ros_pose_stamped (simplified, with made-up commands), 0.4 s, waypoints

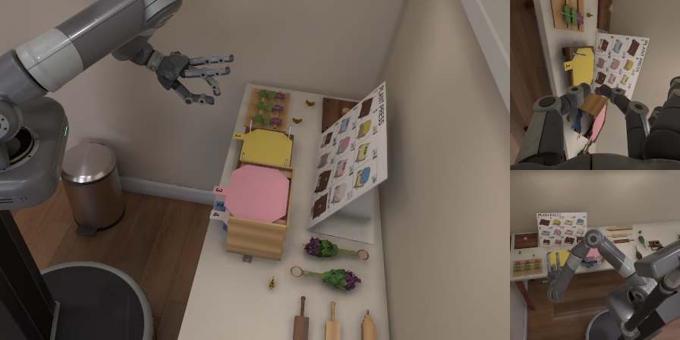R 529 359 195, 84 -26 -47, 45 -14 88, 15, tips 0 -20 176, 30 125 157, 0 18 178, -30 122 159. Base. Camera 419 -738 1006, 17 68 -71, 98 -16 9
pose: {position: {x: 0.5292, y: 0.3594, z: 0.1953}, orientation: {x: 0.689, y: 0.509, z: 0.305, w: 0.416}}
gripper: {position: 0.0147}
thumb: {thumb_x: 0.0000, thumb_y: -0.0201, thumb_z: 0.1759}
index: {index_x: 0.0303, index_y: 0.1246, index_z: 0.1568}
middle: {middle_x: 0.0000, middle_y: 0.0179, middle_z: 0.1784}
ring: {ring_x: -0.0303, ring_y: 0.1225, ring_z: 0.1590}
base: {forward: 0.0000, left: 0.0000, turn_left: 0.000}

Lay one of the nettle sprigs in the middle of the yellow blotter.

pose: {position: {x: 0.5292, y: 0.3592, z: 0.1954}, orientation: {x: 0.689, y: 0.509, z: 0.305, w: 0.416}}
gripper: {position: 0.1246}
thumb: {thumb_x: 0.0000, thumb_y: -0.0851, thumb_z: 0.1789}
middle: {middle_x: 0.0000, middle_y: 0.0804, middle_z: 0.1810}
ring: {ring_x: -0.0303, ring_y: 0.1251, ring_z: 0.1565}
